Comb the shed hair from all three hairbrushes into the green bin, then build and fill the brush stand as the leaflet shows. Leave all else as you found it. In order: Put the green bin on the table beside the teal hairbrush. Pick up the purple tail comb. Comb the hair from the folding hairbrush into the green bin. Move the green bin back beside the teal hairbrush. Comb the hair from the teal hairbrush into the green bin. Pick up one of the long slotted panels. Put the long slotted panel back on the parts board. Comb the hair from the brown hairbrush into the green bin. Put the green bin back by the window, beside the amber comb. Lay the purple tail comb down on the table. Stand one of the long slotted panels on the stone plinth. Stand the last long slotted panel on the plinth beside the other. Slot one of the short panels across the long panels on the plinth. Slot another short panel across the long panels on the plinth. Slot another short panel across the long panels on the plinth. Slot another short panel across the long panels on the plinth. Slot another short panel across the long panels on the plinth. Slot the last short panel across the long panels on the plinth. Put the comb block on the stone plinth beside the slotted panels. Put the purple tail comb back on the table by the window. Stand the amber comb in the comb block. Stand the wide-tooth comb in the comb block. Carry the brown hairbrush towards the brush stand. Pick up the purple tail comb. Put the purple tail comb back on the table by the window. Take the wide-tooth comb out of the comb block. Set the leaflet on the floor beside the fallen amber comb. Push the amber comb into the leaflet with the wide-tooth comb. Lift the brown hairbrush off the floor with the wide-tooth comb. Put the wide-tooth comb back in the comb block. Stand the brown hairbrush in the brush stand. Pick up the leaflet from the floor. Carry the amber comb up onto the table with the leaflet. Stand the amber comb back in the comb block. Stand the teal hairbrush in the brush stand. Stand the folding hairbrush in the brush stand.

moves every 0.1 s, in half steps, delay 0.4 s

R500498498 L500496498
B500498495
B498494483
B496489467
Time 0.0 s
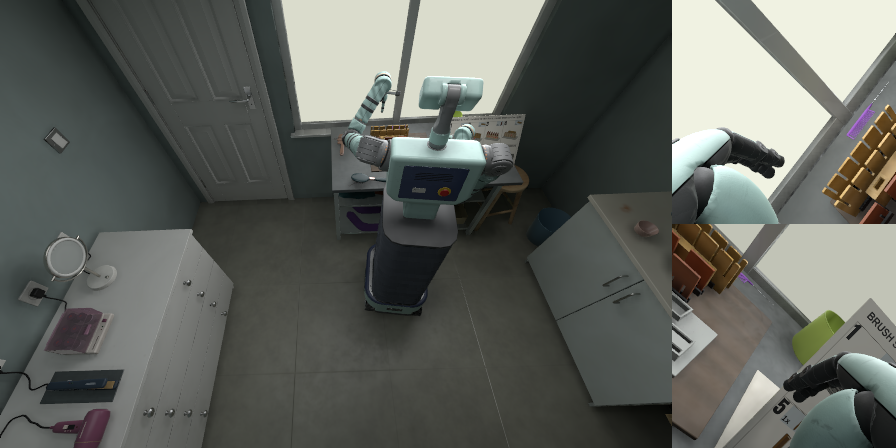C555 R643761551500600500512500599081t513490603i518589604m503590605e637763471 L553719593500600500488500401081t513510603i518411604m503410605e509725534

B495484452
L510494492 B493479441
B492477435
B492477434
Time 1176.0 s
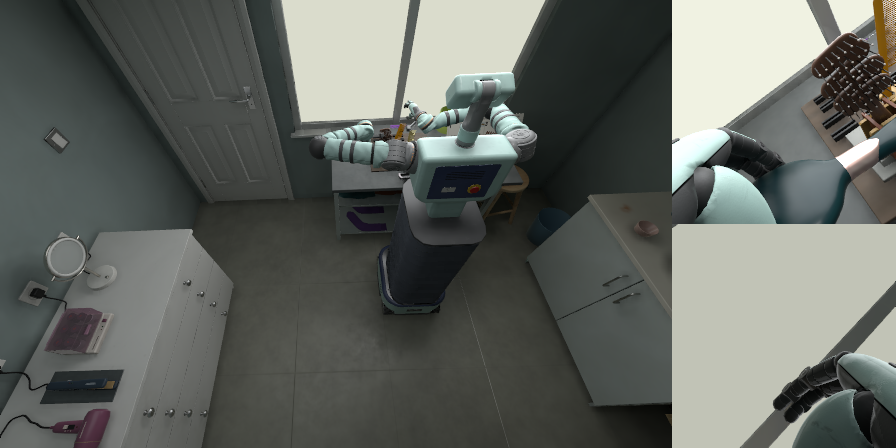C555 R586725585479567571482426565040t512513605i517566606m504565605e671693538 L532749551517598498514495401055t512493605i518423605m503427605e475690478

L523456542494474496500
R502498500 L531474555492468498500
L537482561492466500500
L541486563492464502500
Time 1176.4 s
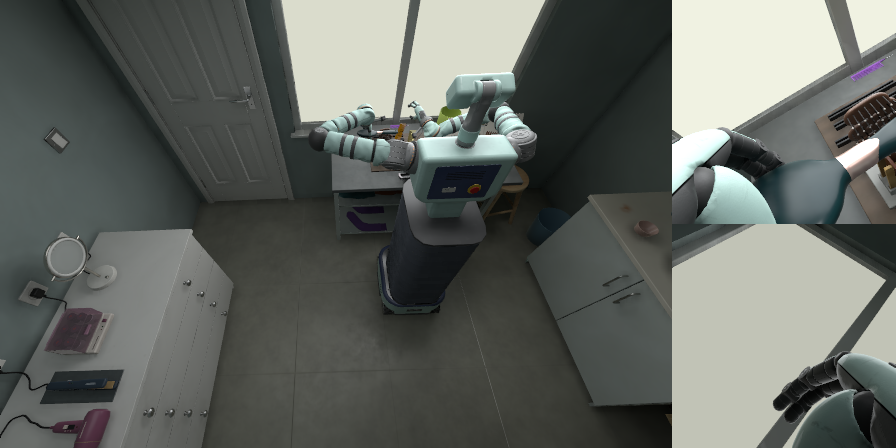C555 R589722583468548582483412545040t512513605i517566606m504565605e678696536 L533732555524597497523491403055t512493605i518423605m503427605e476680479

L543488563492464502500
L543488563492464500500
R500498500 L541490561492464500500
R498500504 L543494561492466500500
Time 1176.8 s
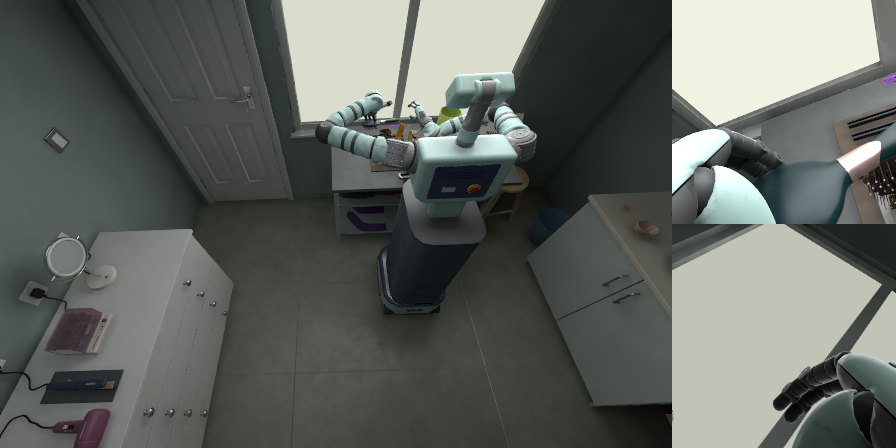C555 R589722583468547582483412544040t512513605i517566606m504565605e678696536 L540727567526596497546485412056t512493605i518423606m503427605e482685495

R496504510 L549504555490474496500
R496508518 L557514549488482492500
R494510520 L563524541486492488500
R494510522 L563530533484500486500t502488499m500503500
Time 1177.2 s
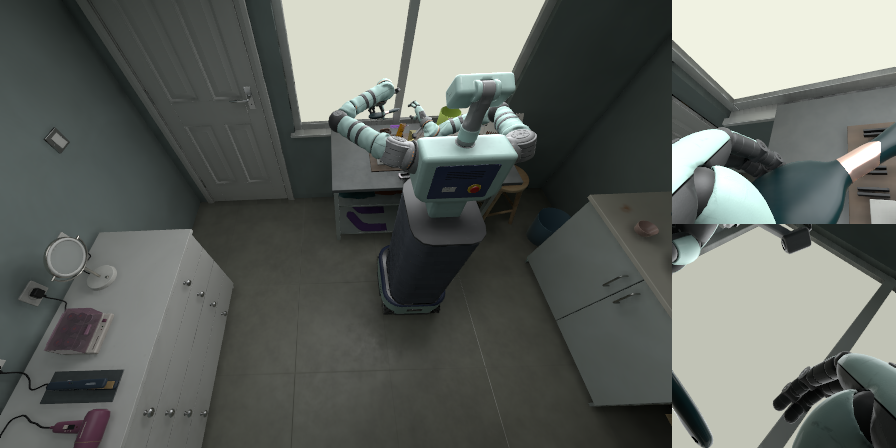C555 R589723584468547582483412544040t512513605i517566606m504565605e678697536 L548725581527596496567478429056t512493605i518423606m503427605e495685514

R494510520 L556528525486502486500
R494508518 L544522519492502488500
R496504512e486496502 L526512508496502492500
R496500506 L512504502
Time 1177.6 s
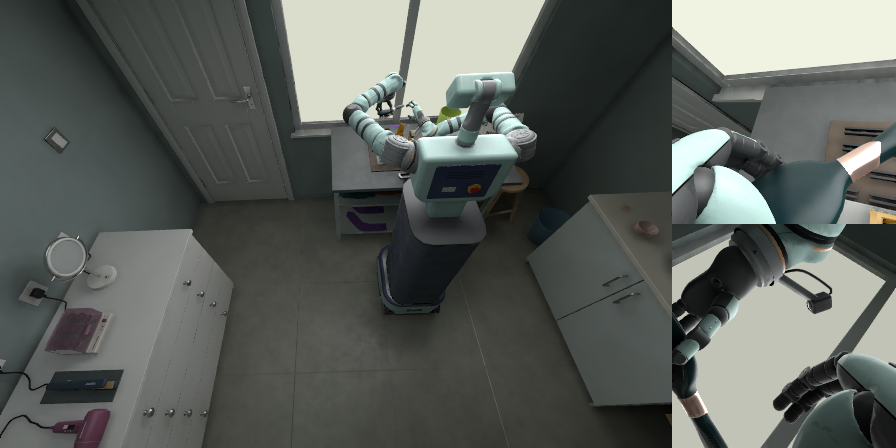C555 R588725588468547582483412544040t512513605i517566606m504565605e675697536 L561729592534593488572466440056t512493605i518423606m503427605e511686526

hold
hold
L500498498
hold
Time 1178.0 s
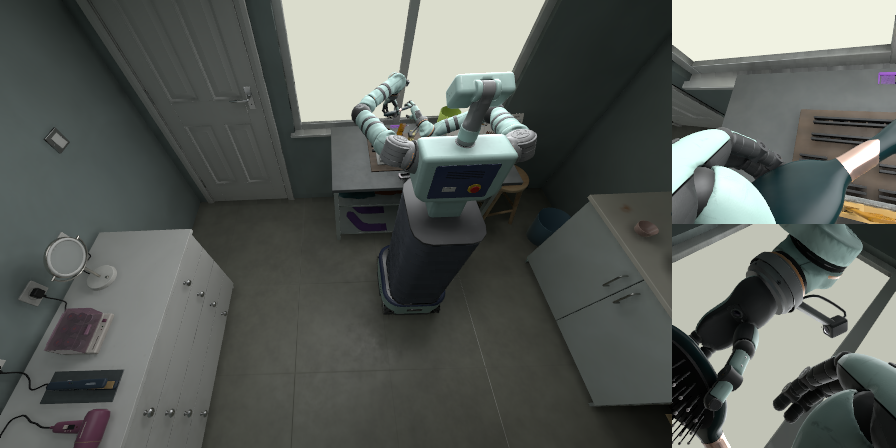C555 R586727592468547582483412544040t512513605i517566606m504565605e672698537 L569733596541589481568457442055t513492604i518423606m503427605e520689531

hold
R502498498
hold
R500498498
Lt501490500i499510500
hold
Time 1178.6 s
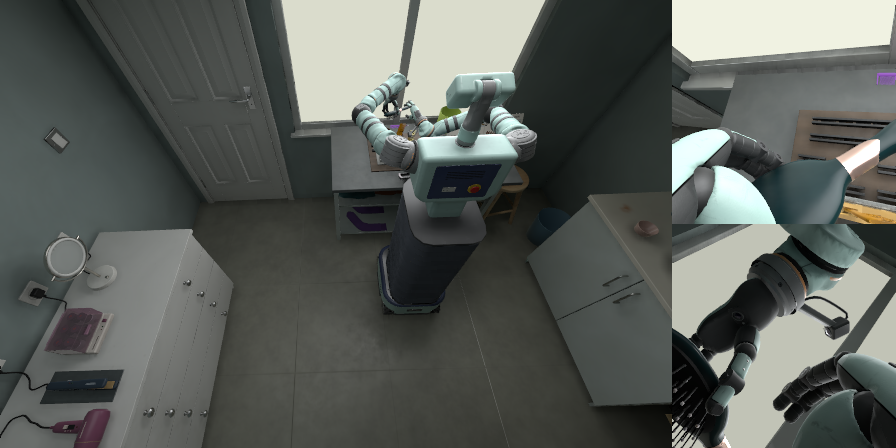C555 R586728592468547582483412544040t512513605i517566606m504565605e672698537 L569734596541589482568457441055t513492604i518423606m503427605e521690531

hold
R498502506
R494506514
R492512524498502500500
R487518532496502500500
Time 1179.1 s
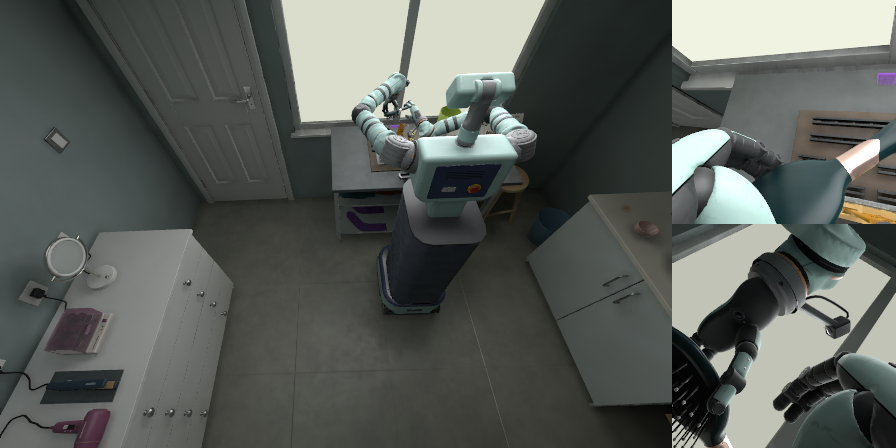C555 R586728593468547582483412544040t512513605i517566606m504565605e672698537 L569734596541589482568457441055t513493604i518423606m503427605e521690531

R487518532
R488514528498500500500e468502499
R490512526e468500499
R494512522
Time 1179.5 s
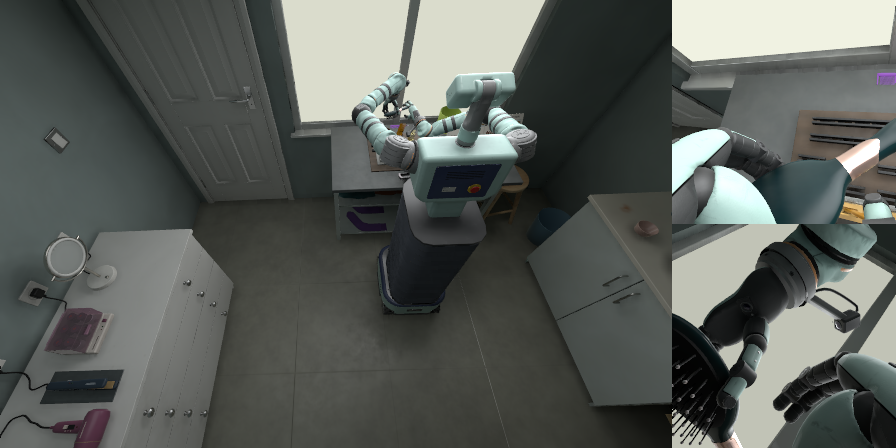C555 R584730596468547582483412544040t512513605i517566606m504565605e669699537 L569733596541589482568457441055t512493604i518424605m503427605e521690531

R496508516
R498504508
R500500502
hold
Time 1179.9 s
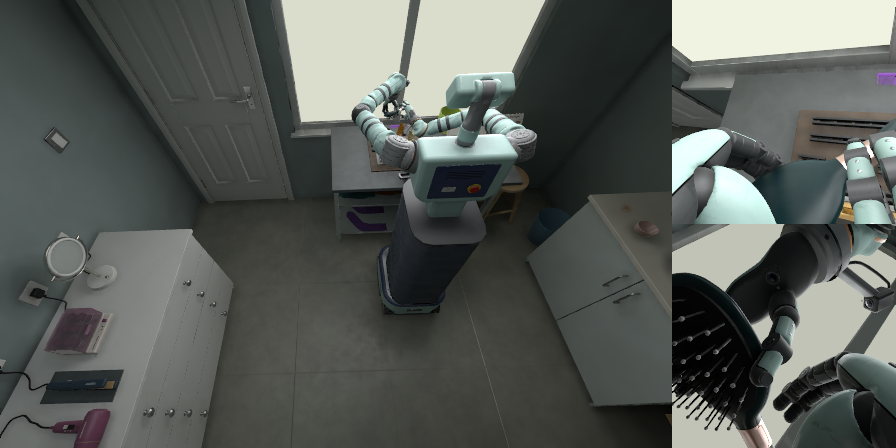C555 R581734603469549581483413546040t512513605i517566606m504565605e663700536 L569734596541589482568457441055t512493604i518424605m503427605e521690531

hold
hold
hold
Rt501508500i500495500m500495500
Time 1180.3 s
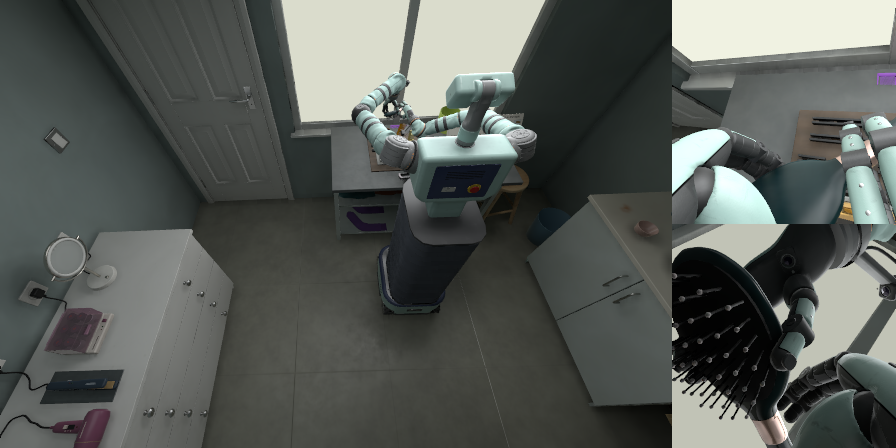C555 R580736606469549581483413546040t512513605i517566606m504565605e660701536 L569734596541589482568457441055t512493604i518424605m503427605e521690531

hold
Rt500507500i500494500m500495500
Rt500507499i500494500m500495500
Ri500494500m500495500
Rt500505500i500494500m500495500
Ri500494500m500495500
Rt500503500i500494500m500495500
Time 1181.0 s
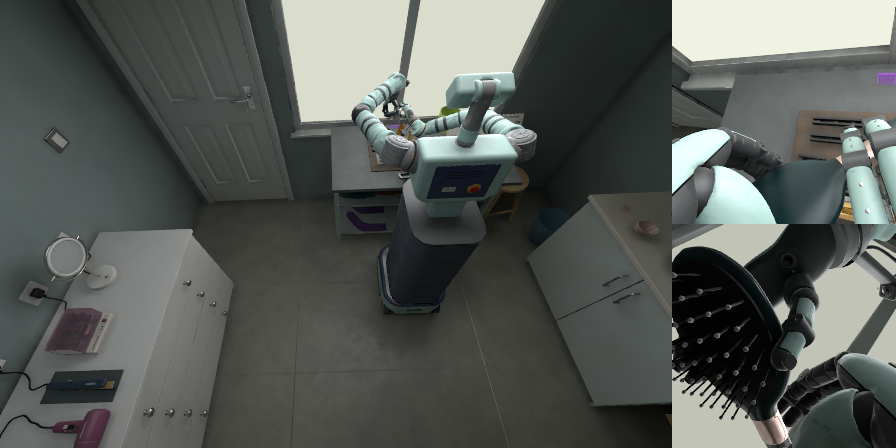C555 R580736606469549581483413546029t513520605i517561606m504561605e660701536 L569734596541589482568457441055t512493604i518424605m503427605e521690531

Rt500505500i500494500m500495500
Rt500505500i500494500m500495500
Rt500500499i500498500m500495500
Rt500506498i500495498m500499499
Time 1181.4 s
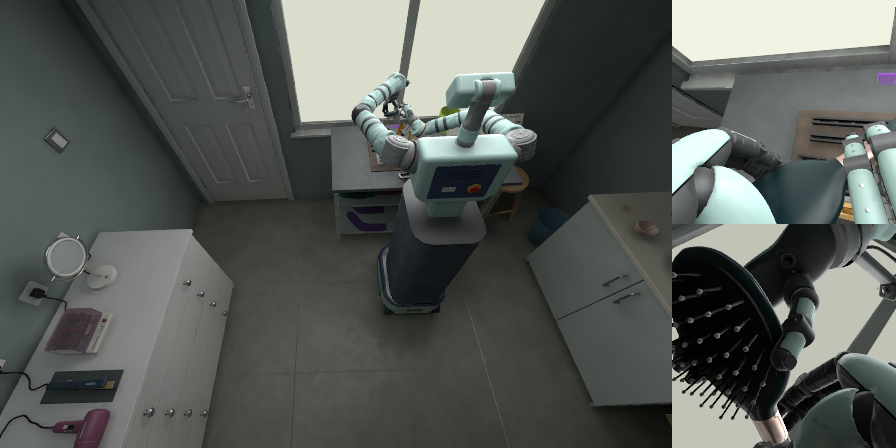C555 R580736606469549581483413546016t513525605i517554606m504555605e660701536 L569734596541589482568457441055t512493604i518424605m503427605e521690531

R502496498t501514495i500491496m500497498
Rt502521493i500488495m500496497
Rt502521492i499487495m500495497
hold
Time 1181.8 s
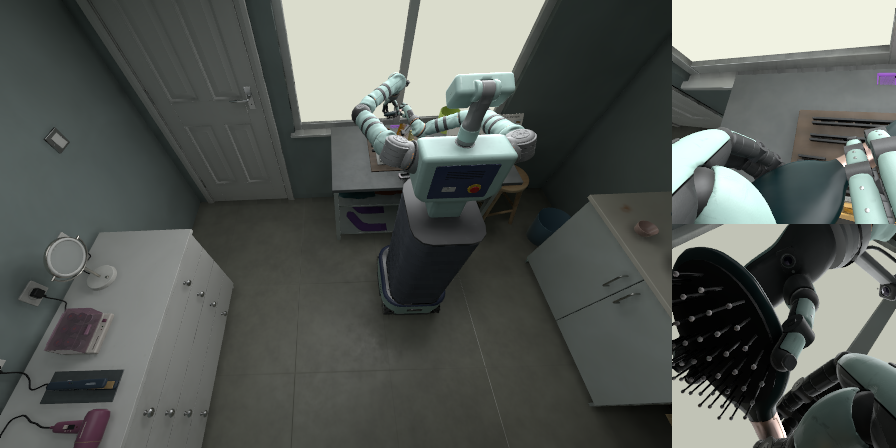C555 R580736606469549581483413546011t513526605i517550606m504550606e660701536 L569734596541589482568457441055t513493604i518423605m503427605e521690531

Rt502519493m500494498
hold
hold
hold
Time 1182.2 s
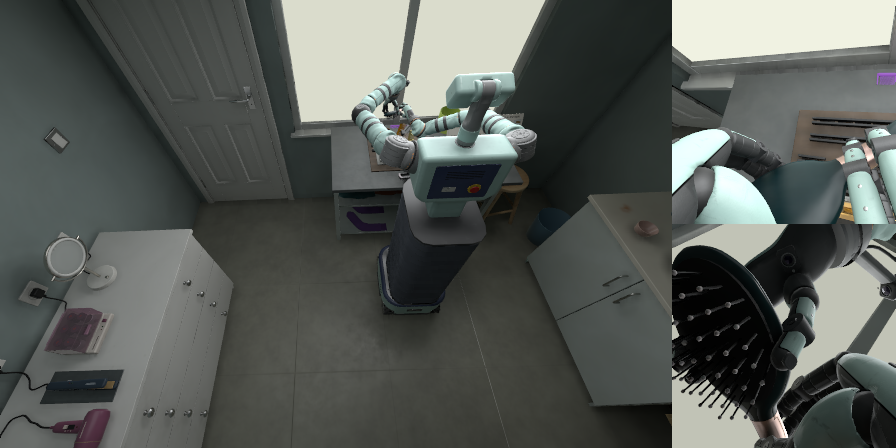C555 R580736606469549581483413546009t513528604i518549606m503550605e660701536 L569734596541589482568457441055t512493604i518424605m503427605e521690531

hold
hold
hold
R502494496
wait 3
Lt500494500i500505500m500501500
Lt499500500i500501500m500501500
Lt500501500i500499500m500499500
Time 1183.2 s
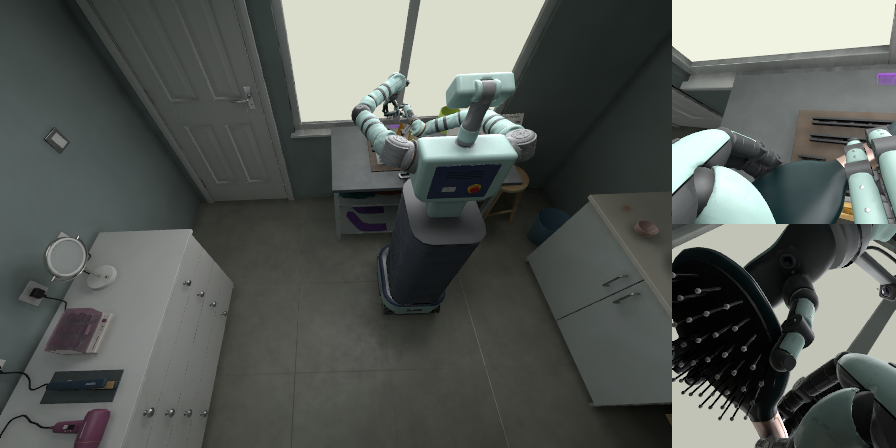C555 R580736606469549581483413546009t513528604i517549606m503550605e660701536 L569733596541589482568457441055t512493604i518424605m503427605e521690531

Lt500501500i500498500m500498500
Lt501501500i500498500m500497500
Lt501502500i500497500m500497500
Lt501511500i500492500m500491500
Lt501513499i500491499m500488500
hold
Li499499500
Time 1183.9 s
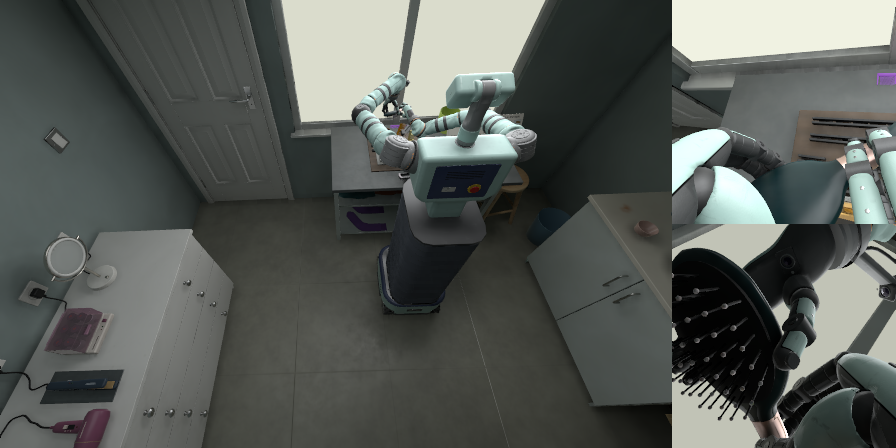C555 R580736606469549581483413546009t513528604i517549606m503550605e660701536 L569733596541589482568457441060t512496604i518421605m503425605e521690531

Lt500502500
hold
hold
hold
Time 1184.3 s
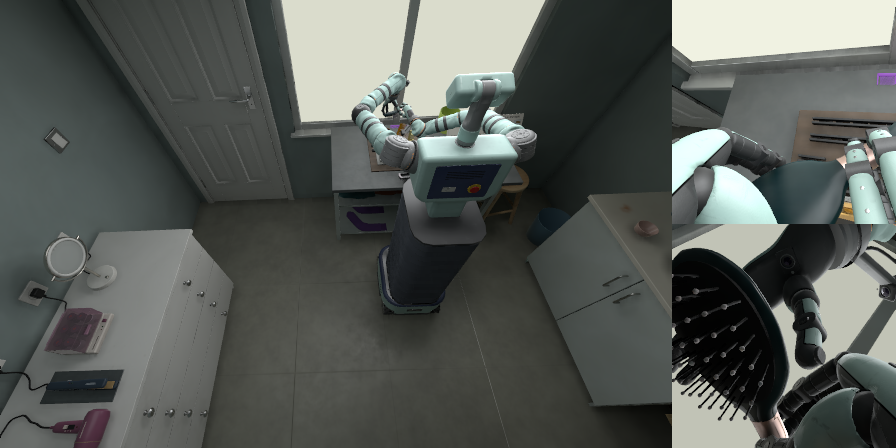C555 R580736606469549581483413546009t513528604i517549606m503550605e660701536 L569733596541589482568457441081t513508604i518413605m503413606e521690531

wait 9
L500498498
hold
L500496498
L498492500
L496488500
L492478500
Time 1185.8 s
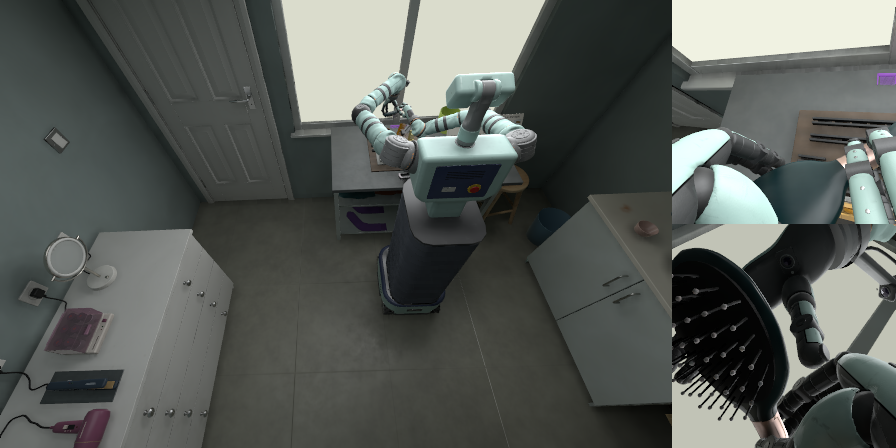C555 R580736606469549581483413546009t513528604i517549606m503550605e660701536 L569734596541589482568457441081t513509604i517412605m503412606e521690531

L488466504
L484458506
L482454506
L484458504
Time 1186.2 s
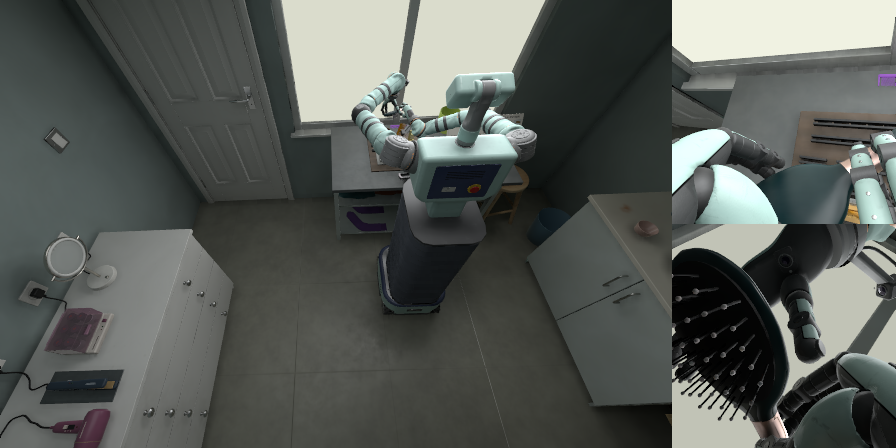C555 R580736606469549581483413546009t513528604i517549606m503550605e660701536 L568733596541589482568457441081t513509604i517412605m503412606e521689531

L488466502
L494478500
L498488500
hold
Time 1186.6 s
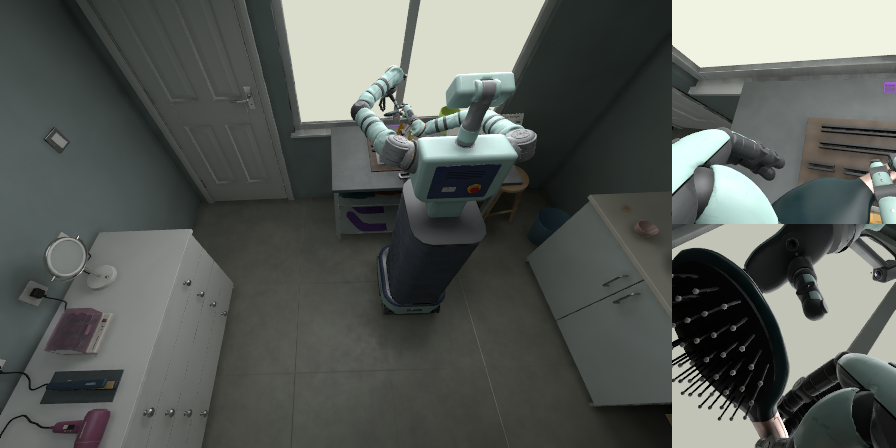C555 R580736606469549581483413546009t513528604i517549606m503550605e660701536 L565725598541589482568457441081t513509604i517412605m503412606e520685531

hold
hold
L488494492
L468492487
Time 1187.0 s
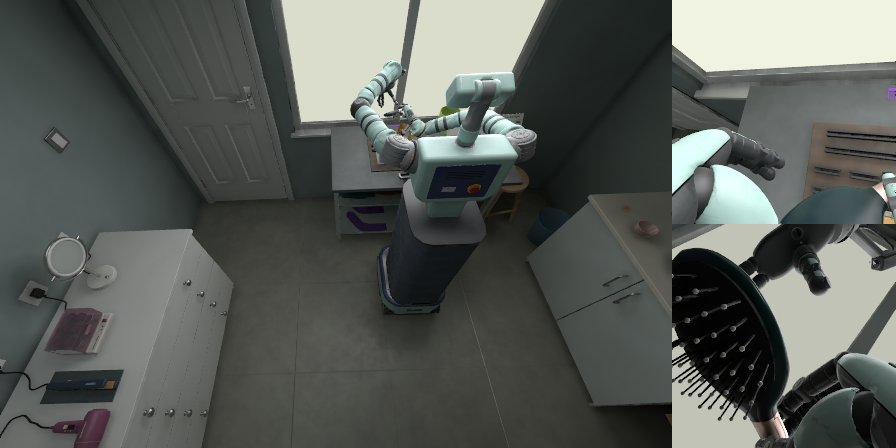C555 R580736606469549581483413546009t513528604i517549606m503550605e660701536 L563721599541589482568457441081t513509604i517412605m503412606e519683531

L442488479
R504494496498502502500 L422486471
R508486490490502504500 L415484459
R512480486484504506500 L417482447
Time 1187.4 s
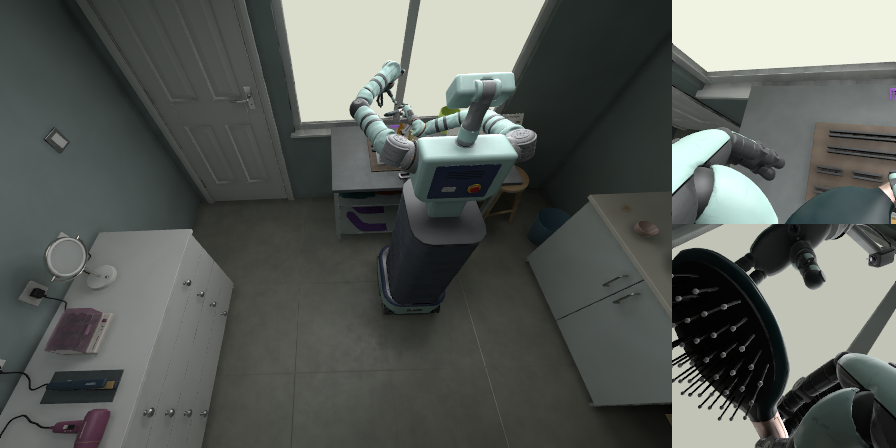C555 R580736606469549581483413546009t513528604i517549606m503550605e660701536 L560720598541589482569457441081t513509604i517412605m503412606e518682530

R516474484476504508500 L427482433
R522466482470506510500e532464509 L439482425e437494439
R524464480468506511500e532460507 L455484435
R524468478468506511500e530466504 L469488453
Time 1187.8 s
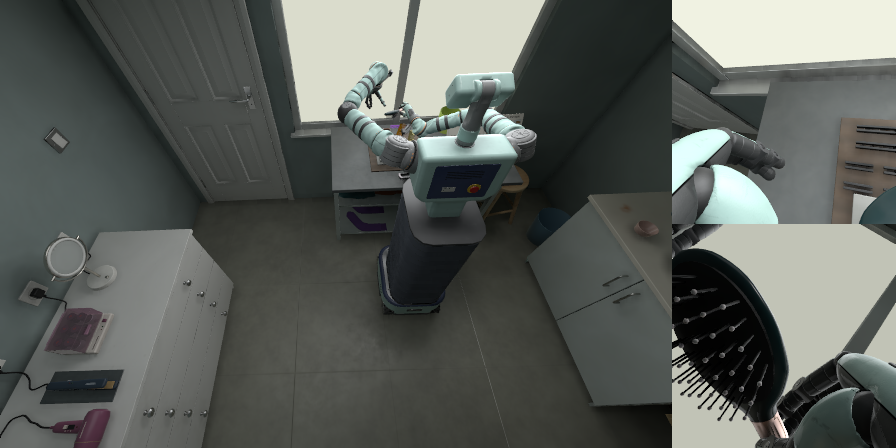C555 R581735605469552579485415551009t513528604i517549606m503550605e662700536 L543718591541589483568457441081t513509604i517412605m503412606e505681523

R528472480470504514500e538470501 L482492474
R534480483472500516500e544476499 L494496490
R540486483472496518500
R546496483474494522500
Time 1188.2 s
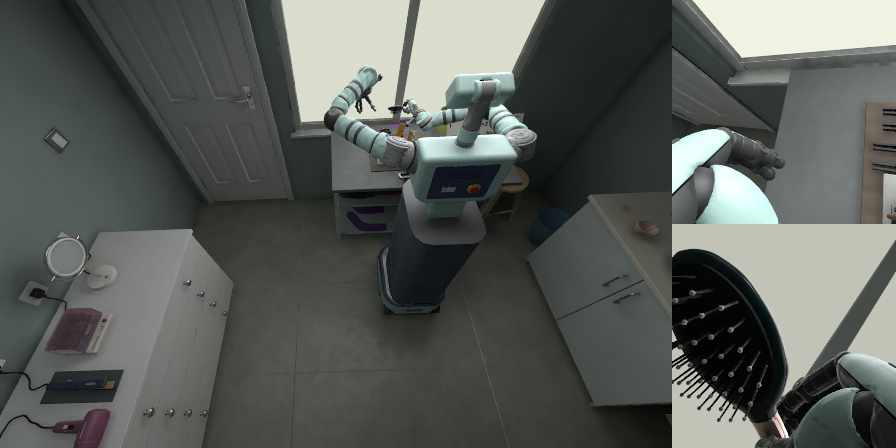C555 R585729601467566567494428569009t512528604i517549606m503550605e669693538 L531715577541590483569457441081t513509604i517412605m503412605e491679509

R550500483476492524500
R550502481476490524500e568492481
R550502481476490524500e564490479
R550504481476492524500e560494477
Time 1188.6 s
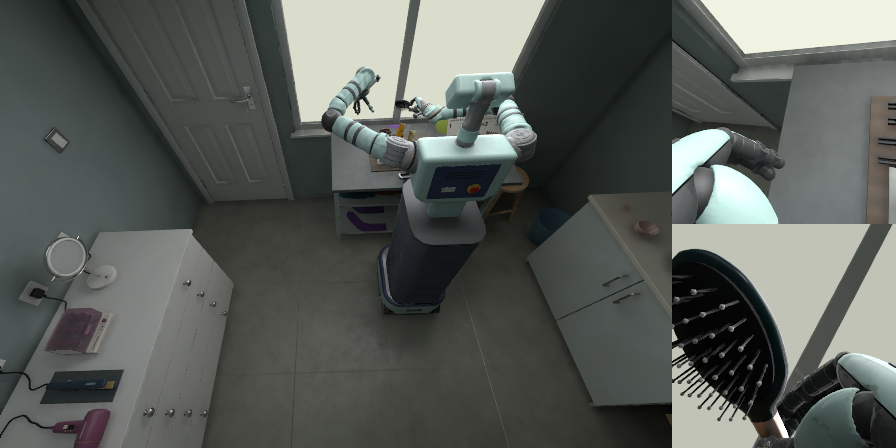C555 R592726597458575551501444583009t512528604i517549606m503550605e679688537 L529715575541589482568457441081t513509604i517412605m503412605e489679506

R552504483476492524500e560496473
R550504483478490524500e558496471
R546508481478490524500
R540514481478492526500
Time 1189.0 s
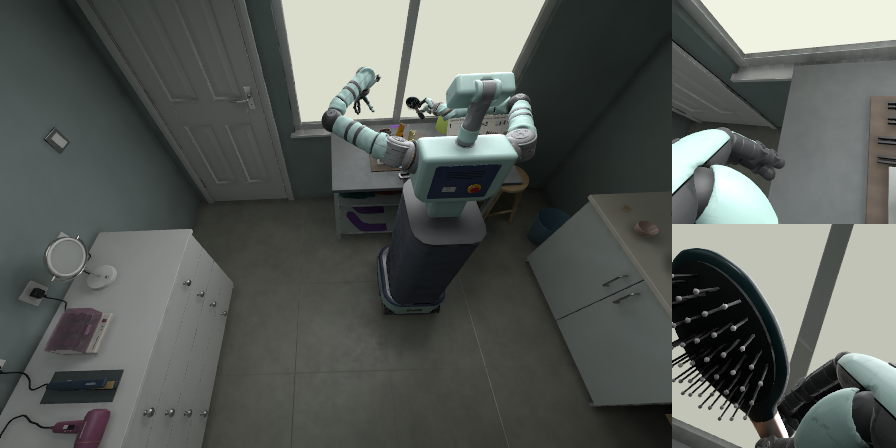C555 R603727592442574534504460592009t512528604i517549606m503550605e694686533 L529714575541589482568457441081t513509604i517412605m503412605e488678506

R524524480480494526500
R506538480484496526500
R490548478486500526500
R482554476486500526500
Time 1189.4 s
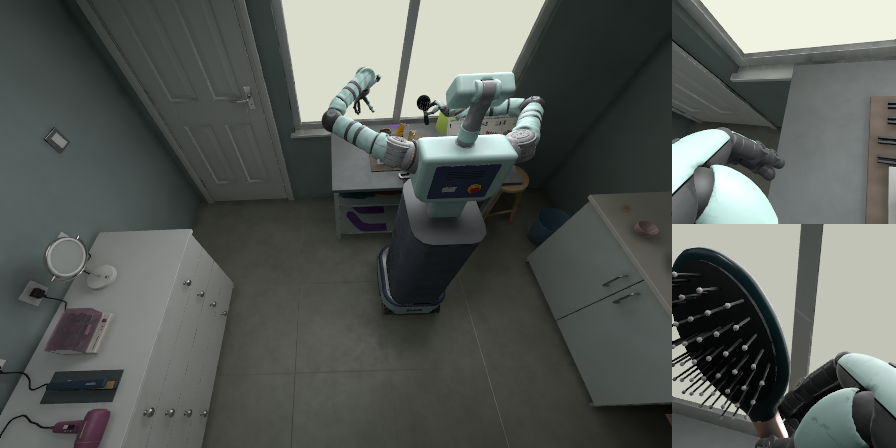C555 R612729588427566518503478597009t512528604i517549606m503550605e706686527 L529715575541589482568457441081t513509604i517412605m503412605e489679506

R480554478488500524500
R484550480490502520500
R490542486494502514500
R496534492496500510500
